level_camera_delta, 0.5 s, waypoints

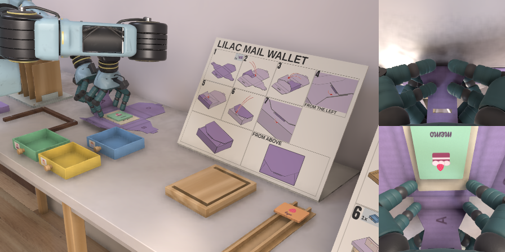R -253 510 1368, -9 99 8, -71 0 -71, 64, tips 19 -40 124, 19 40 124, -19 40 124, -19 -40 124. L -282 501 1397, 40 83 -40, 71 0 71, 13, tips 19 15 109, 19 -15 109, -19 -15 109, -19 15 109. Base. Camera 521, 0 38 92, 100 0 0

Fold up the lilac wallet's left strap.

R500508500494500494496t500500501i500497500r500500501 L501505501500500500499t500500500i500500500m500500501r500500500 B500500500
